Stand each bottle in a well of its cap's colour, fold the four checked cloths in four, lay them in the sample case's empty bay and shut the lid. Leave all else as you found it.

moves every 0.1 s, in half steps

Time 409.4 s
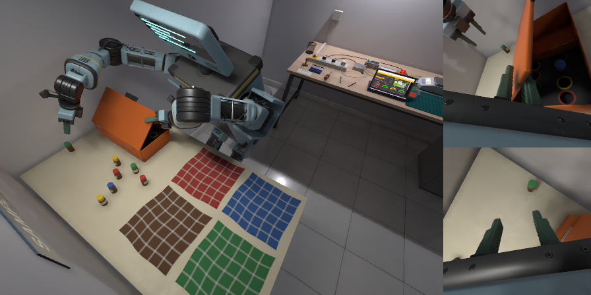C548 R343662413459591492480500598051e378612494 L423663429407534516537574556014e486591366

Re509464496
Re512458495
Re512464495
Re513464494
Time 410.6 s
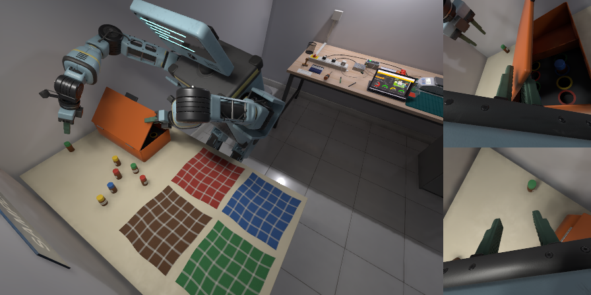C548 R343662413459591492480500598051e383598491 L423663429407534516537574556014e486591366

R478510506e492518505
R467518509e488530505
R459524511e487532502
R454530510e491526499
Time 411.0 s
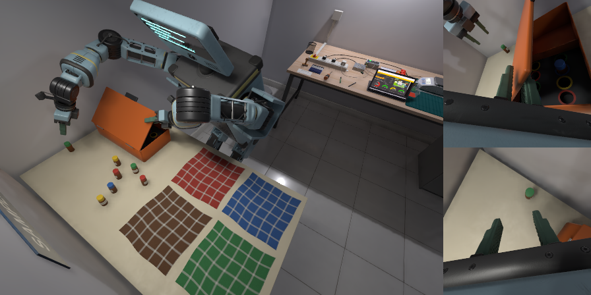C548 R335666415459591492480500598051e381603492 L423663429407534516537574556014e486591366

R454534510500498500500
R458538512
R461540512
R465546512
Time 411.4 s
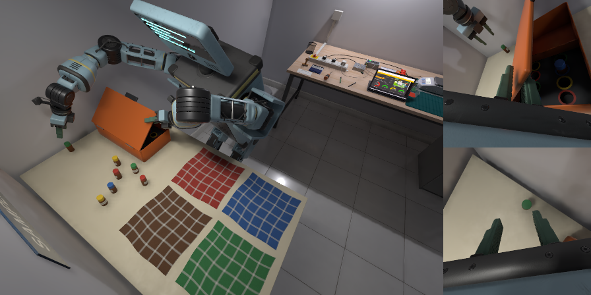C548 R326675417459591491479500598051e379609491 L423663429407534516537574556014e486591366

R467548513
R474548513
R480548511e492536502
R486542508
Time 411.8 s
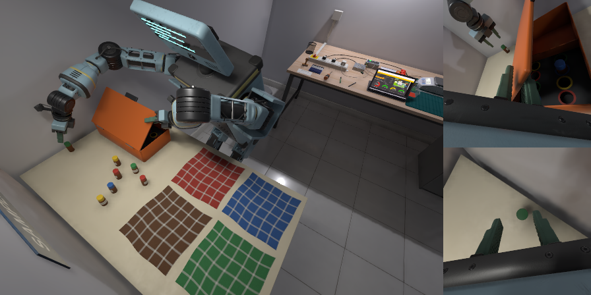C548 R321686420459591491480500598051e378616491 L423663429407534516537574556014e486591366

R490538508
R495528504
R496520502
hold
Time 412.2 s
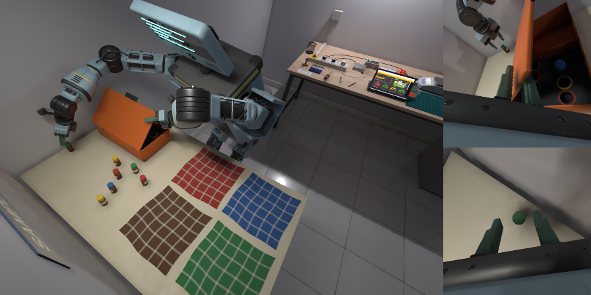C548 R320691420459591491480500598051e377620491 L423663429407534516537574556014e486591366

R500502500
hold
hold
R497514501500500500497
R493528500
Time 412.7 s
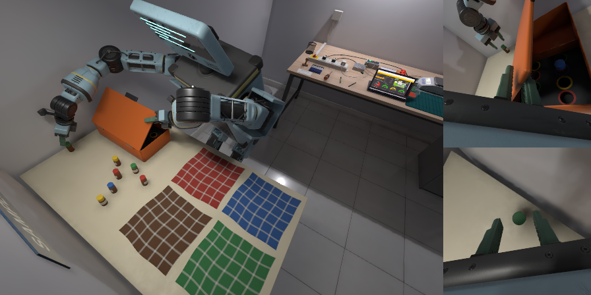C548 R319692421459591491480500598048e377621491 L423663429407534516537574556014e486591366

R495538501
R496538502
R499534502
R498524499
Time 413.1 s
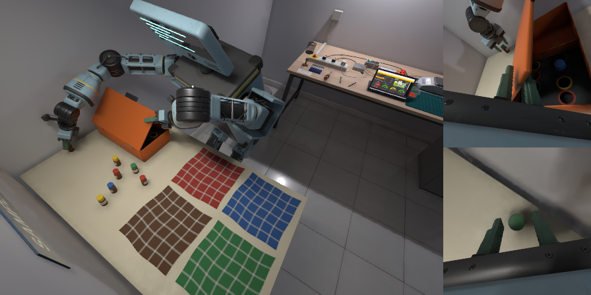C548 R319700421459591491480500598048e377625489 L423663429407534516537574556014e486591366

R500512500
hold
hold
R500500500500500500496
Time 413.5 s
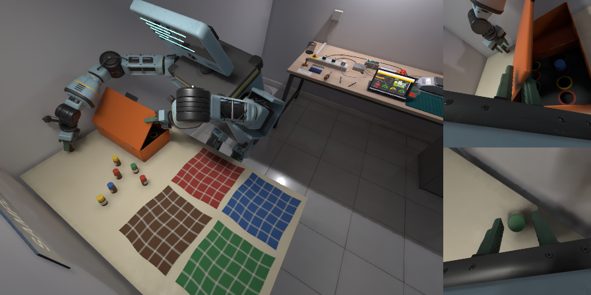C548 R319702421459591491480500598048e377626489 L423663429407534516537574556014e486591366

hold
R500500500500500500496
hold
R500500500500500500496
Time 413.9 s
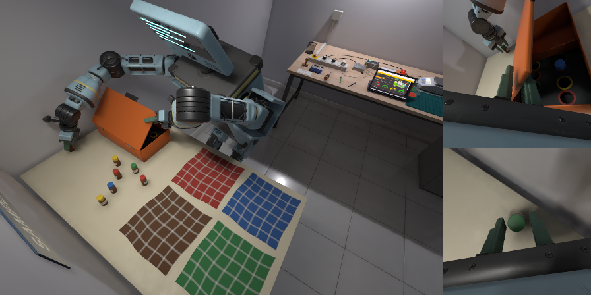C548 R319702421459591491480500598036e377626489 L423663429407534516537574556014e486591366

hold
R500500500500500500496
hold
R500500500500500500496
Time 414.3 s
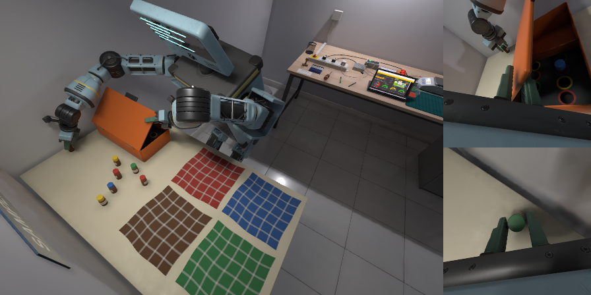C548 R319702421459591491480500598028e377626489 L423663429407534516537574556014e486591366

hold
R500500500500500500496
hold
R500500500500500500496
hold
R500500500500500500496
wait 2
R500484500
R501464498
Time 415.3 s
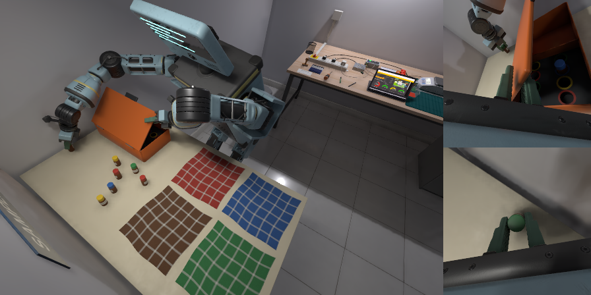C548 R319701421459591491480500598026e377626489 L423663429407534516537574556014e486591366

R505442496e502468508
R511428493e503458506
R522420490e505458508
R533424487e507458509
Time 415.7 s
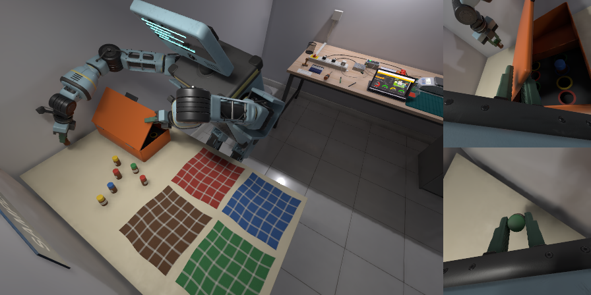C548 R320688420459591491479500598026e377618491 L423663429407534516537574556014e486591366

R544428484
R554434483
R558434481
R561440483
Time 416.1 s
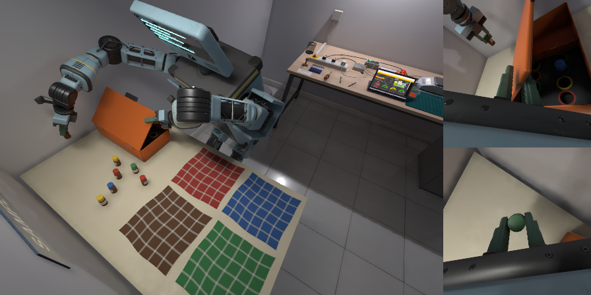C548 R332671416459591491479500598026e379609493 L423663429407534516537574556014e487591366

R560438484e511462502
R558436488e513456501
R556434491
R554434495
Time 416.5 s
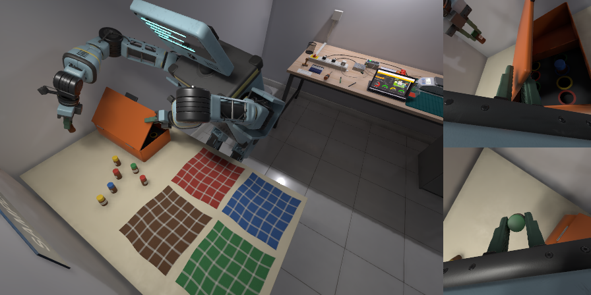C548 R345657413459591491479500598026e382601494 L423663429407534516537574556014e486591366

R551432495
R552430498
R554430499e510480503
R555432502
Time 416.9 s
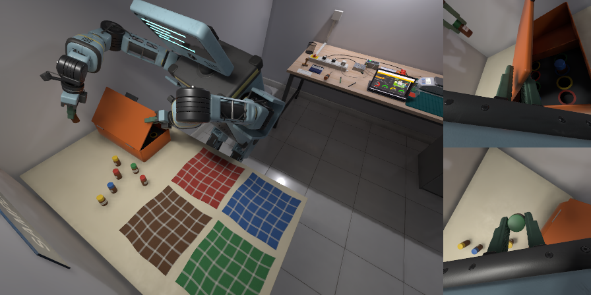C548 R357642413459591491479500598026e384595495 L423663429407534516537574556014e486591366

R553434505
R550434506
R543446506
R535456507
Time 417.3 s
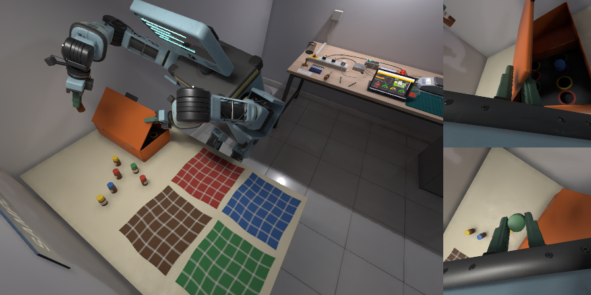C548 R368628414459591491479500598026e387589495 L423663429407534516537574556014e486591366

R525466505
R517476503
R508488502
hold
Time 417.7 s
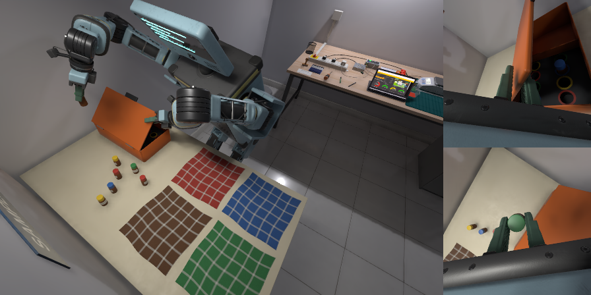C548 R372623415459591492479500598026e388587496 L423663429407534516537574556014e486591366

hold
R505496503 L498496496503500499500
R511492504 L496494495506500497500
R517486507 L493490491511500493500
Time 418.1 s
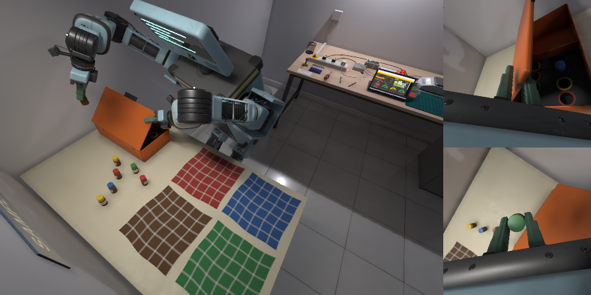C548 R374622416459591491479500598026e389586496 L423662428408535517538572558014e487591364

R520484509 L491486488512500491500
R522482513 L490484485515500490500
R524484514 L490486485516500489500
R524484514 L490486482516500489500
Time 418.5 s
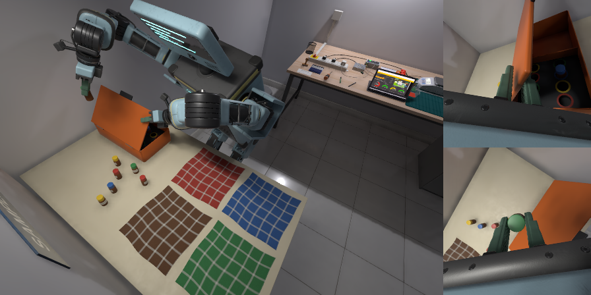C548 R379618419459591492479500598026e390585498 L421659425411540521543561566014e493589359

R526486515 L490486482515500490500
R526488515 L490488482515500490500
R527490518500502500500 L489488484516500489500
R527494518 L490488482516500489500
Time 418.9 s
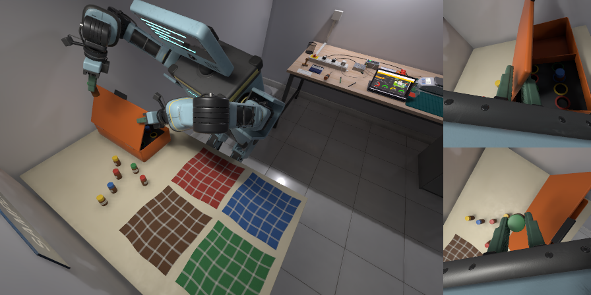C548 R384615422459591492480500598026e391583500 L418656421414544526548549573014e499589354

R528496516e498502508 L490488482517500491500
R529498517500502500500e491512504 L488490481517500491500
R528502519500504500500 L488492481516500489500
R526502520500506500500 L488494481516500489500
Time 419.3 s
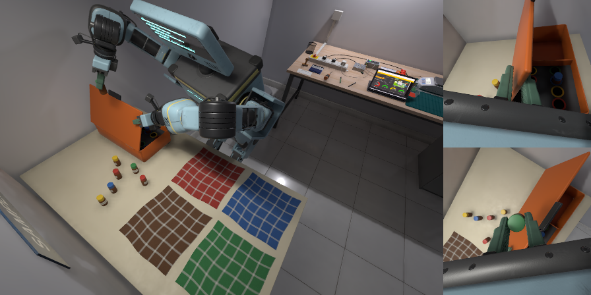C548 R391615426458591492482500598026e390584502 L416654417418547532551536578014e504589350

R527500521 L488492481515500490500
R527502521500504500500 L488494481515500490500
R526502520501504498500 L486494480516500489500
R526502520501506498500 L486496480516500489500
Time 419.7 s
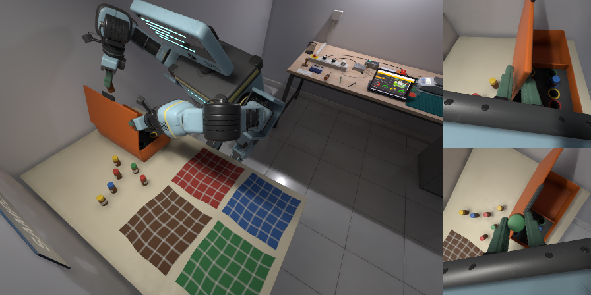C548 R396616431458591494485500599026e390584504 L413653413421549538553522582014e506589348

R526504520500506500500 L488496481515500490500
R527506521500506500500 L488498481515500490500
R526508520500506500500 L488498481516500489500
R523514516500506500500 L486500480516500489500
